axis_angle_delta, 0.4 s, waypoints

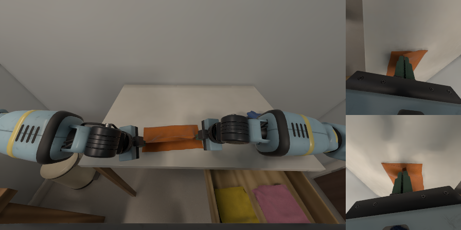R 490 -116 852, 45 26 -85, -88 -1 -47, 2. L 455 129 855, 47 -22 -86, 88 13 45, 2. Base. Head 0 46. Camera 202 0 1290, 70 0 -72, 0 -100 0

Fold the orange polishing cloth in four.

right position: -1.0 -0.1 -0.8; rotation: 0.01 -0.98 -0.18 2.0; gripper: 0.5
left position: -1.1 -0.2 -0.8; rotation: 0.00 -0.99 0.11 1.7; gripper: 0.0
base: 0.0 0.0 0.0
head: -0.1 0.0
